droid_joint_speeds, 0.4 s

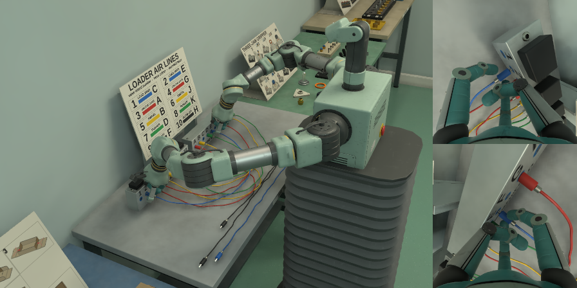R joints 90 29 -111 87 -130 68 47, 638 -168 54, 39 1 -92, -92 -2 -39, 20, tips 0 28 101, 12 6 144, -11 5 145. L joints 86 46 -102 84 -128 67 29, 638 316 54, 39 1 -92, 92 2 39, 33, tips 0 -28 101, 20 -10 141, -21 -10 146. Torso joints 395. Base. Camera -312 1406 1160, 43 -72 -54, -87 -49 -5

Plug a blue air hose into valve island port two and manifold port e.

[0.00, 0.00, 0.00, 0.00, 0.00, 0.00, 0.00, 0.96, 0.000, 0.000, 0.000, 0.000, 0.000, 0.000, 0.000, 0.000, 0.000, 0.00, 0.00, 0.00, 0.00, 0.00, 0.00, 0.00, 0.83, 0.000, 0.000, 0.002, 0.000, 0.000, 0.000, 0.025, 0.016, -0.001, 0.000, 0.000, 0.000, 0.000]
